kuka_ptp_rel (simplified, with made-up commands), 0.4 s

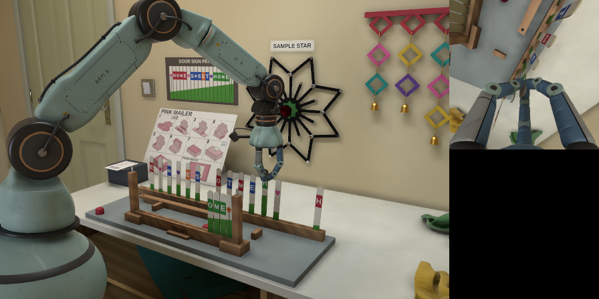R joints 18 33 85 3 55 -28, 524 -174 169, 0 0 -100, 99 14 0, 0, tips 0 -7 146, 6 5 145, -6 5 145. Torso joints 283. Base. Camera -364 -849 522, 71 66 -24, 68 -73 -2

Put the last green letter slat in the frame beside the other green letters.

PTP_REL {A1 -0.34, A2 -9.23, A3 11.58, A4 -0.86, A5 -2.51, A6 0.76}
GRIP(16.0)
SET_thumb({thumb_x 0.0, thumb_y 1.7, thumb_z -0.9})
SET_index({index_x -1.3, index_y -1.1, index_z -0.9})
SET_middle({middle_x 1.2, middle_y -0.9, middle_z -0.9})
